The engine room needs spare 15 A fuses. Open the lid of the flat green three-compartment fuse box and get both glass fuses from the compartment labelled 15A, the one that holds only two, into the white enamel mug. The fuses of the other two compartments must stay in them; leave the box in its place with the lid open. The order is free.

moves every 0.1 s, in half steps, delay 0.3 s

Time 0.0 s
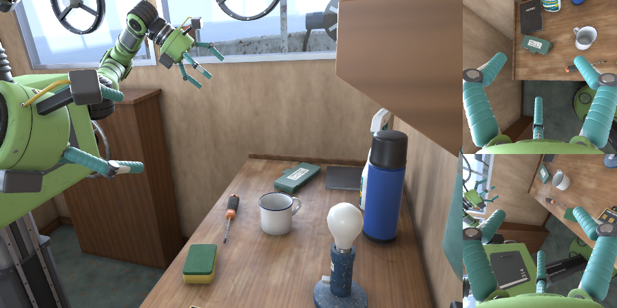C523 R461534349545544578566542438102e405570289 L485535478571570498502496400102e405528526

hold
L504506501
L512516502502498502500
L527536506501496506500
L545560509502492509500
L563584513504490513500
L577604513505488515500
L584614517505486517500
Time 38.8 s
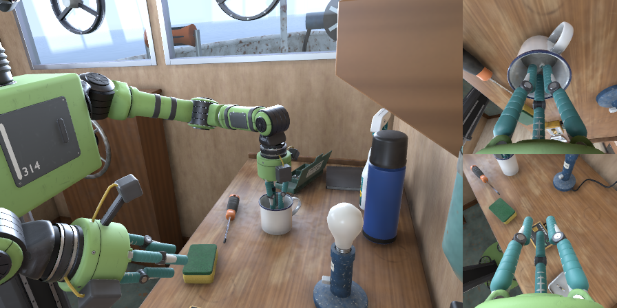C523 R473580345563557552577459451025e381579287 L522616431501600500598499479012e475564483

hold
hold
hold
hold
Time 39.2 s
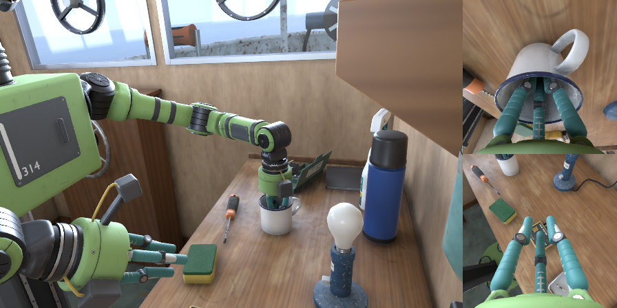C523 R473580345563557552577459451025e381579287 L522624431500600500598500479012e474568482

L500500500500500500504
hold
hold
hold
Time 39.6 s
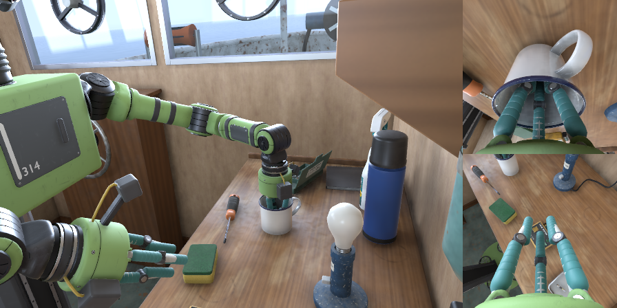C523 R473580345563557552577459451025e381579287 L522625431500600500598500479012e474568482

L500498500
L500488500
L500474500
L500444500
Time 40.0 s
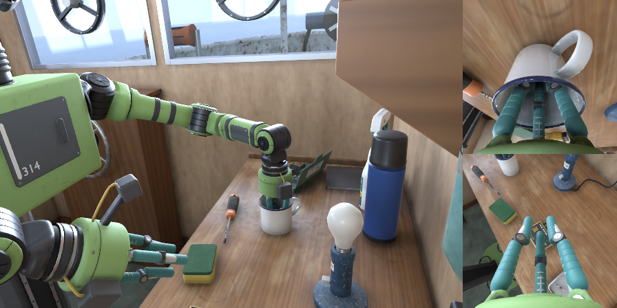C523 R473580345563557552577459451025e381579287 L522625431500600500598500479016e474568482

L500418500
L502392502497500493500
L502384513498496487500
L510398543498486481500
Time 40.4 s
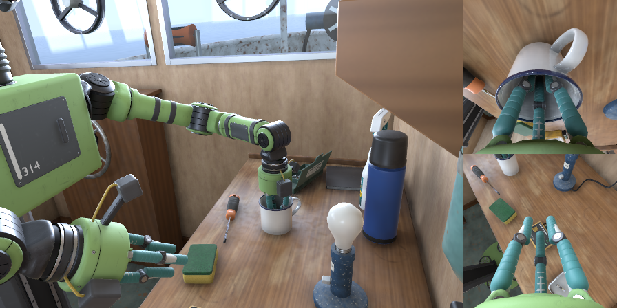C523 R473580345563557552577459451025e381579287 L522622431500600500598500479016e475567482

L515424577498474477500
L525454609498464477500
L529478628498458479500
L532498637497456483500
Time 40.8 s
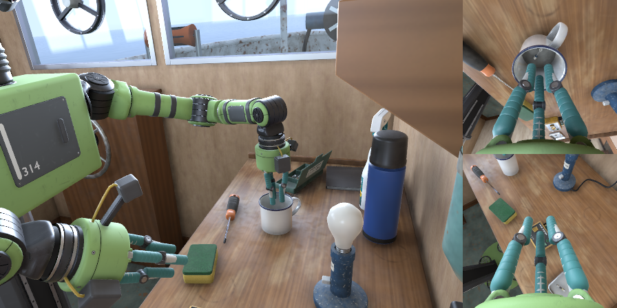C523 R473580345563557552577459451025e381579287 L522606432505600499598495480016e475561486

L533514641498454489500
L533532639496454497500
L532544635497456505500
L530552626496458509500
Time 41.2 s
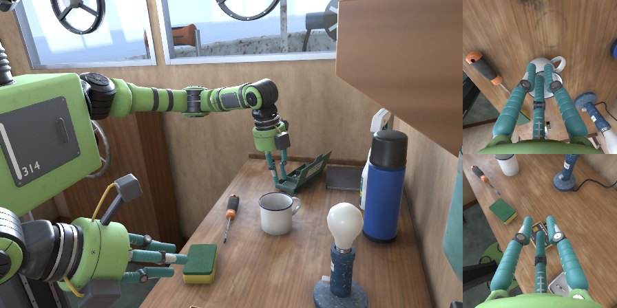C523 R473580345563557552577459451025e381579287 L526601449517599500599483500016e468557498

L528552614498462512500e492496509
L521544590498470510500
L516532564498478508500
L509518538
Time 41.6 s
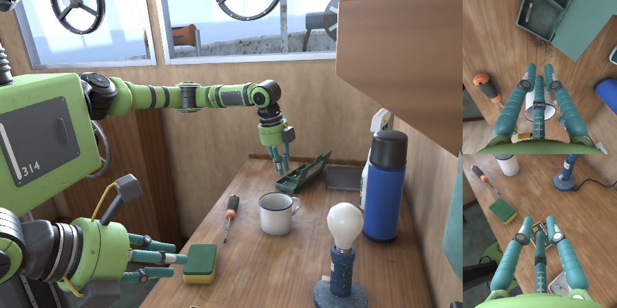C523 R473580345563557552577459451025e381579287 L531606469516599502596484523016e463555504

hold
hold
hold
hold
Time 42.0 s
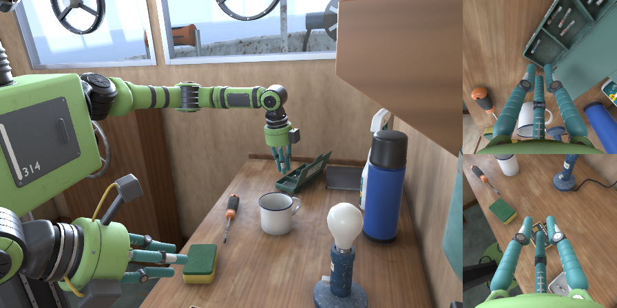C523 R473580345563557552577459451025e381579287 L534612481511599503593489536016e463555505

L504508503499500504497
L507518506498500508500
L513536509495500513500
L514550509494500517500
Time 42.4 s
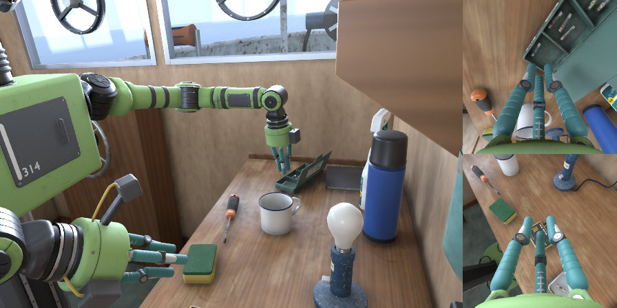C523 R473580345563557552577459451025e381579287 L534612482510599503592489537016e463555505

L510558510495502515500
L504556509
L498546508
L497534505502500502500
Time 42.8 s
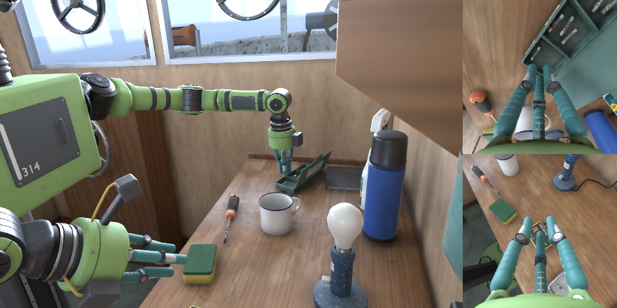C523 R473580345563557552577459451025e381579287 L536616483505600501593495537013e466557501

L498520502
L502512500
L505506495
L510502492
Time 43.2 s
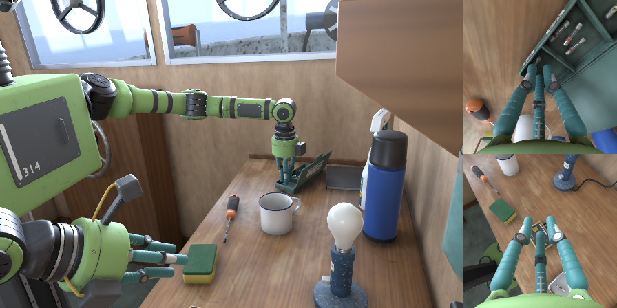C523 R473580345563557552577459451025e381579287 L536624484500600500593500536013e468560498

L515502487
L519502486
L519502486
L517502487
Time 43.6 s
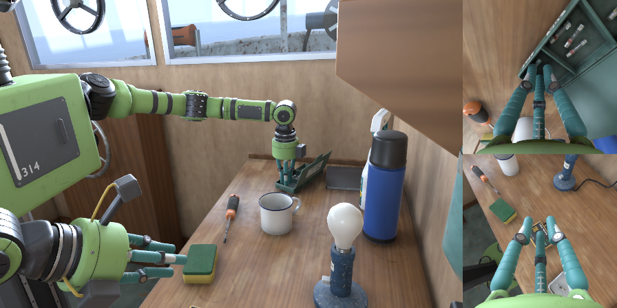C523 R473580345563557552577459451025e381579287 L536625484500600500593500536013e468561496

L512494490
L507486497
L495472503
L485462511
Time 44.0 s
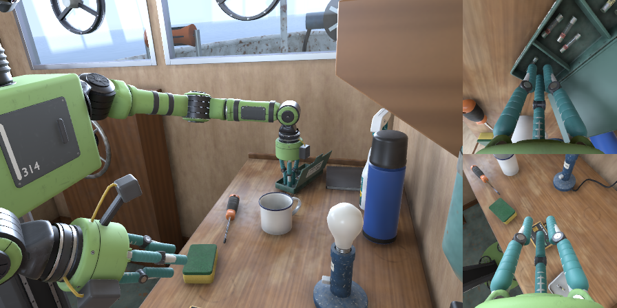C523 R473580345563557552577459451025e381579287 L539625482500600500593500536013e471561493

L481460514
L481466514
L488478510
hold
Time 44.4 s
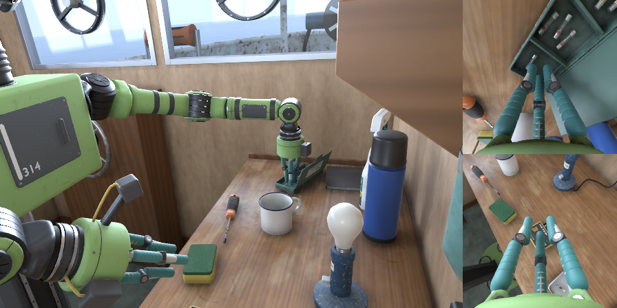C523 R473580345563557552577459451025e381579287 L539622482500600500593500536013e470560494

hold
hold
hold
L500510500500500500506
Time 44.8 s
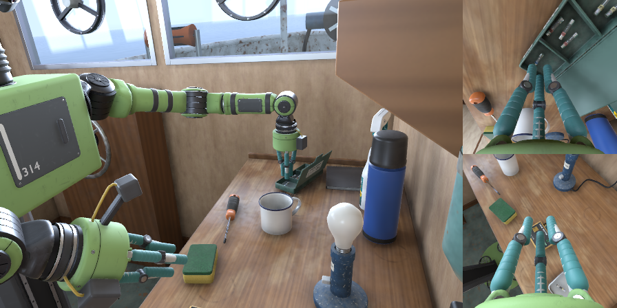C523 R473580345563557552577459451025e381579287 L537618484500600500593500536013e468558497

L502522502
L502536500
L502540500
L502540500
